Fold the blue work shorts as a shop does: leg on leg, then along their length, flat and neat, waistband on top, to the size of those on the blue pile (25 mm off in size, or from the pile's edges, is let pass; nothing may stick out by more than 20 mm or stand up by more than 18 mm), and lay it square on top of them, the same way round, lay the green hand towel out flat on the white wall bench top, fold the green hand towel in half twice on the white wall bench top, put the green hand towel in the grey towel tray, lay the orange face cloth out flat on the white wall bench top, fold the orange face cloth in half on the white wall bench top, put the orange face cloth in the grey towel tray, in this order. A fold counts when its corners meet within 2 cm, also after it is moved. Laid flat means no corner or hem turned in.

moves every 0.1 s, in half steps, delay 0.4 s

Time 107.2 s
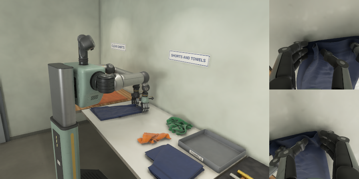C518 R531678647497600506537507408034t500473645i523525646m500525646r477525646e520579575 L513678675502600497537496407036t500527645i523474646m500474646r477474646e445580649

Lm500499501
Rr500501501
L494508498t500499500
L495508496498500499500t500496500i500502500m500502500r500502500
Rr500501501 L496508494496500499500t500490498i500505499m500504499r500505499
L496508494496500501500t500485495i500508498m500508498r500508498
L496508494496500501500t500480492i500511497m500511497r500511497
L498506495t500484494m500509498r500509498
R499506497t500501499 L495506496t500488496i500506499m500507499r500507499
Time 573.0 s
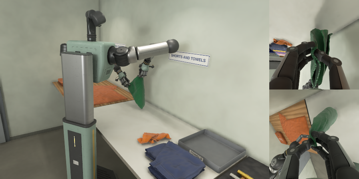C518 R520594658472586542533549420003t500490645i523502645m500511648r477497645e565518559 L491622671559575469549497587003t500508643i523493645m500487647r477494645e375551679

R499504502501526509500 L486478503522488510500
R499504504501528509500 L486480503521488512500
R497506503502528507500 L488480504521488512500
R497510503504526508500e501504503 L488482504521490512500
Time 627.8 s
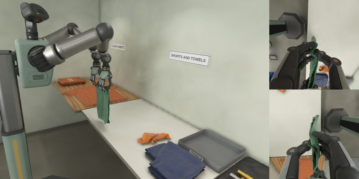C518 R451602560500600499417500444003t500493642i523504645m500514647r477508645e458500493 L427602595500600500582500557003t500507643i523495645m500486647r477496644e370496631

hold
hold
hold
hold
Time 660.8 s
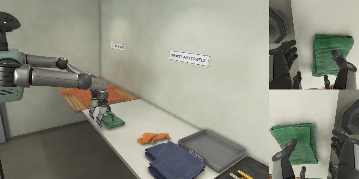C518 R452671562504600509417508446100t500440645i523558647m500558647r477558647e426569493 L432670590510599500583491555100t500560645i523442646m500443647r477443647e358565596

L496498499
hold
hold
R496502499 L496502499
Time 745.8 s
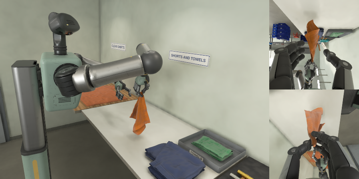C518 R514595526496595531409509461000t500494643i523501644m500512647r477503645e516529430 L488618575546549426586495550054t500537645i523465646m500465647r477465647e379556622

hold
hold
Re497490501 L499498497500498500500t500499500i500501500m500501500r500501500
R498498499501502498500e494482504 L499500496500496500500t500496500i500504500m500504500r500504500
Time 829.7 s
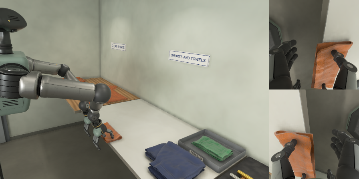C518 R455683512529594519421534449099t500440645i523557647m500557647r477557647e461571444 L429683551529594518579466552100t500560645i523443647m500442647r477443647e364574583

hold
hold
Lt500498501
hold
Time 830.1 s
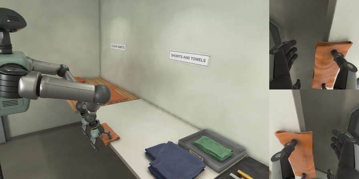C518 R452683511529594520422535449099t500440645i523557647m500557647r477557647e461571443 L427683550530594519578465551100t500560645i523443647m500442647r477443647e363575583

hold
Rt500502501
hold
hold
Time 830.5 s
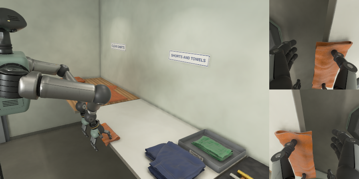C518 R452683511529594520422535449099t500440645i523557647m500557647r477557647e461571443 L427683550530594519578465551100t500560645i523443647m500442647r477443647e363575583

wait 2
R500498500504500495500 L500498500504500495500
R502496501507500488500 L502498501509500488500
R502494501510500484500 L502496501510500484500
R502494501511498483500t500501500 L502496501511500483500
R502498501513498481500t500499500 L504498501513500481500t500501500
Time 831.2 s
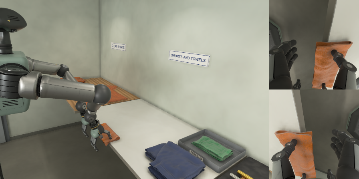C518 R452683511529594520422535449099t500440645i523557647m500557647r477557647e461571443 L427683550530594519578465551100t500560645i523443647m500442647r477443647e363575583

R503500503514500479500t500500499i500499500m500499500r500499500e494508511 L506500502514500479500t500500499m500501500r500501500
R507504505514500478500t500502500m500498500 L508500503514500478500t500498500r500500499e506502496
R508504507517500476500t500506500i500498500m500496500r500497500 L507504505517500476500t500494500i500502500m500503500r500502500
R509504505514500478500t500501500m500498500r500498500 L509504505517500476500t500499500m500502500
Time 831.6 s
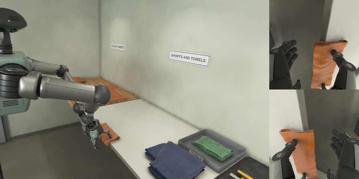C518 R453682511539588526426547451098t500442645i523557647m500557647r477557647e461572443 L428682550539588525574453549098t500558645i523443647m500442647r477443647e361576584

R511500506514500479500t500502500r500499500 L510502508514500479500t500499500i500500499m500501500
R514498509513498481500t500498500m500498500 L514496509511500481500t500496500i500502500m500502500r500503500
R517496511513498481500t500502500i500496500m500497500r500496500 L516494510513500481500t500499500m500503500
R519496513511500483500t500503500m500496500 L517496511512500483500t500497500i500505500m500505500r500504500
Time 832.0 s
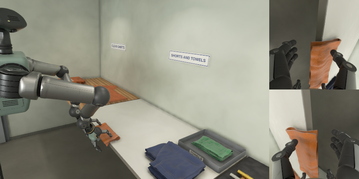C518 R456683513555576536437565459093t500444645i523556647m500555647r477556647e459575446 L430683552554576536563435541094t500556645i523443647m500444647r477444647e363577582

R517496511510500484500t500504500i500496500m500495500r500496500 L517496511509500486500m500505500r500505500
R512496509509500488500i500496500r500495500 L514494509507500488500t500498500i500504500m500505500
R509494505507500492500t500503500i500496500m500495500 L507496505505500491500t500498500i500505500m500505500r500505500
R502496501504500495500i500496500r500495500 L502496501504500495500t500497500i500505500m500504500r500504500
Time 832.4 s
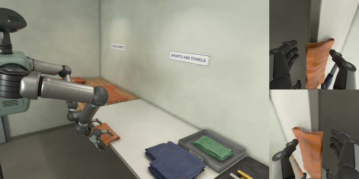C518 R459683515563565542446576464092t500444645i523555647m500553646r477555647e457575450 L433683554563565542554424536091t500554645i523445647m500446647r477446647e369575579

R496494499t500503500i500496500m500495500r500495500 L497494497503500497500t500497500i500505500m500505500r500505500
R493492495501500498500t500503500i500495500r500495500 L495490496t500496500i500505500r500504500e497500503
R495488496t500504500m500496500r500495500 L494488498501500498500t500496500i500505500m500504500r500505500e490500509
R497486497t500504500i500495500m500497500r500496500 L494486498t500496500i500505500m500503500e494498506
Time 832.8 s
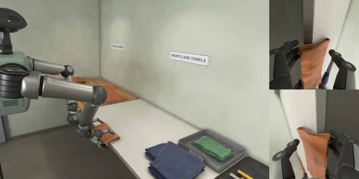C518 R462682517569556546453583469083t500447645i523550647m500549646r477549647e455576454 L436682556569557545547418531084t500553645i523450647m500451647r477451647e375574574

R497484497501500498500t500505500i500495500m500496500r500496500 L495486496t500496500i500505500m500504500r500504500
R495484496i500495500m500496500r500496500 L498486495t500496500i500504500m500504500r500504500
R495486496t500505500i500495500m500495500r500496500 L497486497t500495500i500504500m500505500r500505500
R495488496t500503500i500495500m500496500r500496500 L495488496i500504500m500504500
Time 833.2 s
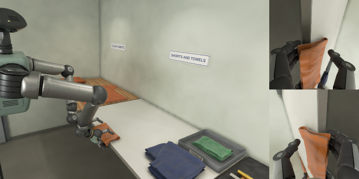C518 R462680517570555546454584470075t500451645i523545647m500543646r477543647e455575453 L436680556570555546546416530075t500549645i523456647m500457647r477457647e374573575

R495490496t500505500i500495500m500495500r500495500 L495490496t500495500i500505500m500505500r500505500
R495492496i500495500m500495500r500495500 L495490496t500495500i500505500m500504500r500504500
R495490496499500502500t500506500i500495500m500495500r500495500 L495490496t500494500i500505500m500505500r500505500
R495490496i500495500m500495500r500495500 L493492495499500502500i500505500m500505500r500505500
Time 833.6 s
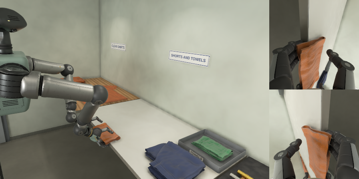C518 R461677516570554546455584470066t500455645i523539647m500539646r477539647e457574452 L435677555570555546546416530066t500545645i523461647m500461647r477461647e374571576

R495492496499500502500t500505500 L493492495t500495500
Rt500505500 Lt500495500i500502500
R496498499t500505500 Lt500498500m500501500r500501500
Ri500498500m500498500r500498500 Lt500496499i500503499m500503499r500503499
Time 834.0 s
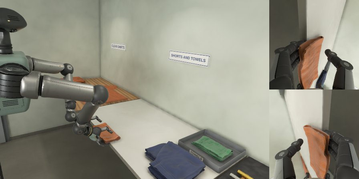C518 R460676516570555546454584470057t500459645i523534647m500534646r477534647e457574450 L435676555570555546546416530057t500540645i523466647m500465647r477465647e373571577

Rt500506498i500495499m500496499r500495499 Lt500498500i500501500m500501500r500501500
Rt500502500i500498500m500499500r500498500 Lt500498500i500501500m500501500r500501500
Rt500502500i500499500 Li500501500m500501500r500501500
Rt500504500i500498500m500498500r500498500 Li500501500m500501500r500501500
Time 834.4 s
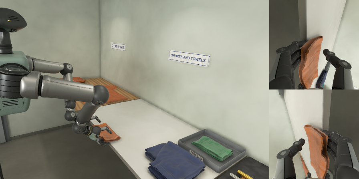C518 R460675515569556546454583469049t500465645i523531647m500531647r477531647e458574449 L434675554570555546546417530049t500535645i523469647m500469647r477469647e372571578

Rt500501500i500501500m500499500r500501500 Lt500495499i500503500m500502500r500503500
Rt500501500i500498500r500498500 Lt500498500i500501500m500501500r500501500
R497500497t500501500i500499500r500499500 L497500497t500496500i500502500m500503500r500503500
R495502496t500505499i500497499m500498500r500497499 L495502496m500502500r500502500
R495504496t500503500i500497500r500497500 L494504498t500499500m500501500r500501500
R497504497t500505500i500495500m500496500r500495500 L496504499t500497500i500504500m500503500r500504500
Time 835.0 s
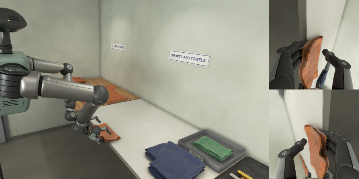C518 R460675515569556546454583469041t500470645i523528647m500528646r477528647e458574449 L434675554570555546546417530044t500533645i523471647m500471646r477471647e372571577

R496504499m500496500 L497504497t500495500i500505500m500505500r500505500
R494504498t500504500i500495500m500496500r500495500 L495504496i500505500
R495502496t500504500i500496500m500496500r500496500 L495504496t500495500i500505500m500505500r500505500
R497502497t500504500i500495500m500496500r500495500 L497504497t500495500i500505500m500505500r500505500
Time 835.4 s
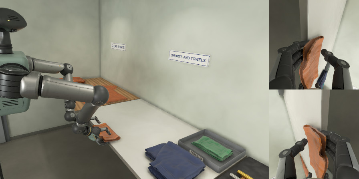C518 R459676515569556546454583469037t500472644i523526646m500527646r477526646e458575449 L433676554570555546546417530039t500529645i523473646m500473646r477473647e373571577

R497504497t500504500i500496500m500496500r500496500 L497502497t500495500i500505500m500505500r500505500
R495504496t500504500i500495500m500496500r500495500 L494502498t500495500i500505500m500505500r500505500
R495502496t500504500i500496500m500496500r500496500 L495504496t500495500i500505500m500505500r500505500
R497502497t500504500i500495500m500496500r500495500 L497504497t500495500i500505500m500505500r500505500
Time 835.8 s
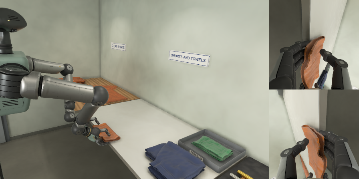C518 R458677515569555546454583469029t500476645i523521646m500523646r477521646e457575450 L433677553570555546546417530030t500525645i523478646m500478646r477478647e373572576

R497502497t500504500i500495500m500496500r500495500 L497502497t500495500i500505500m500505500r500505500
R496502499t500504500m500496500 L496500499t500495500i500504500m500504500
Rt500504500i500498500m500496500 L496500499t500499500i500501500m500501500r500501500
Rt500500501m500501500 Lt500495498i500503499m500502499r500503499
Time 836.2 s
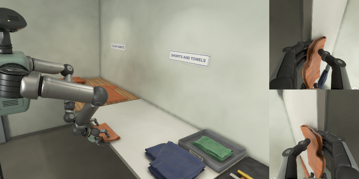C518 R458678514569556546454583469020t500481645i523516647m500518646r477516647e457576450 L432678553570555546546417530019t500519645i523484647m500483646r477484647e374572576

R499498497t500504499i500497499m500498500r500497499 Lt500492496i500505498m500505498r500505498
Rt500508497i500495498m500496499r500495498 Lt500490496i500506498r500506498
Rt500510496i500494498m500494498r500494498
Ri500495499 Lm500504499
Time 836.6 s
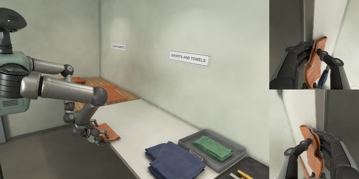C518 R457679514569556546454583469011t500485644i523511647m500514646r477511647e456576451 L432679553570555546546417530009t500515645i523488647m500488647r477488647e374573575

Rr500496499 Lm500505499
Rt500506498m500496499
Ri500498500m500495499 Lr500502500
hold
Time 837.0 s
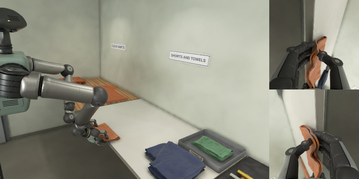C518 R457679514569556546454583469005t500489643i523507645m500512646r477508645e456576451 L432679553570555546546417530004t500511643i523493645m500489646r477493645e374573575

Rt500507497i500498499r500498500
Lt500493497i500501500
Rm500494498 Lm500506498
Rr500498499
Ri500499500
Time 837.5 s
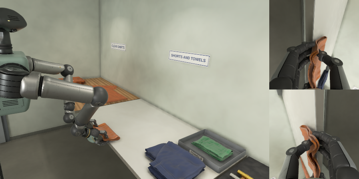C518 R457679514569556546454583469004t500490643i523503645m500512646r477504645e456576451 L432679553570555546546417530004t500510643i523494645m500489646r477494645e374573575

hold
R498496499 L500496500
R500492500499500502500 L500492500499500502500
R502486501497500501500 L502486501
R502478501497500503500 L504480501499500504500
R504468501 L506472500496500505500
R510460502496500505500 L508464501496500505500
R514454503495500507500 L511456504496500505500
R516448504495502507500 L514452503495500507500
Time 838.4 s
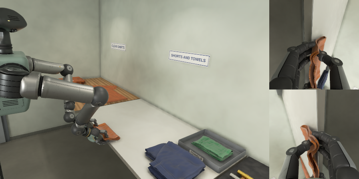C518 R458677514569556545453583469004t500490643i523503645m500512646r477504645e457576449 L432677553569556546547417531004t500510643i523494645m500489646r477494645e373572577

R518448504495500507500 L518452502495500507500
R522448504495496507500 L520452503495498507500
R526448505496494505500 L521450501496496505500
R526452503496494505500 L523452500494492504500
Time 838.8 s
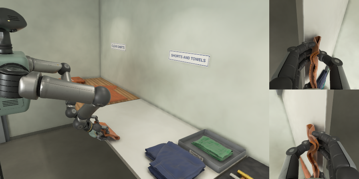C518 R460669515566561544450580466004t500490643i523503645m500512646r477504645e461573442 L434670554567560544550420533004t500510643i523494645m500489646r477494645e364571584

R529454502496494505500 L527452497496492505500e492570474
R534454500496492505500 L527452495496492505500e514566462
R532460499496492505500 L528456493497492503500e526556458
R526470499496494505500 L522468493499494504500e530542460
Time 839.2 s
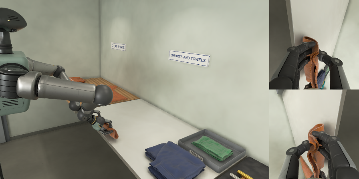C518 R465658516563565543447576462004t500491643i523503645m500512646r477504645e464568434 L438660555563565543554424537004t500510643i523494645m500489646r477494645e352579588

R522476499497496503500 L524468487499496502500i500501500e519558447
R520476499497496501500 L519470488499496502500e497596425
R522474497497496503500 L519472490499494502500e487618395
R529470498499496504500 L519470494499492502500r500502499e496604382
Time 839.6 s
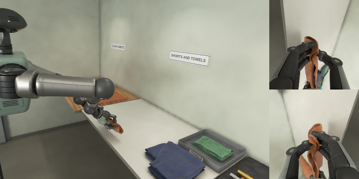C518 R472649517557569544446573457004t500491643i523503645m500512646r477504645e467558428 L444651554558569544554428543004t500510643i523494645m500489646r477494645e352594581

R536468496498494506500 L522466493499492504500e516570387
R544466495496492505500 L529460489499492504500e534532406
R546468495496492505500 L535458485499492504500e543506435
R544470497496494505500 L533462484497492503500e541492457
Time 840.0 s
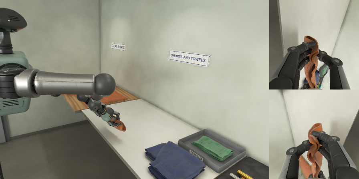C518 R478643517554571545446570453004t500491643i523503645m500512646r477504645e468552423 L450644553554572544554430546004t500510643i523495645m500489646r477494645e352619557

R539472497497494503500 L528468487497492503500e536486477
R533478497497494503500 L523474489499494502500e531484492
R526484499 L519480490499496502500e524486498
R515488499497498501500 L511486493e516488504
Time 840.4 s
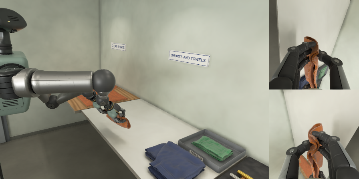C518 R486637516549574546446567449003t500491643i523503645m500512646r477504645e468547417 L456638551549574545554433551004t500510643i523495645m500489646r477494645e358624541

R507492498 L506492496e508490507
Le504494508
R497498501
L496496501
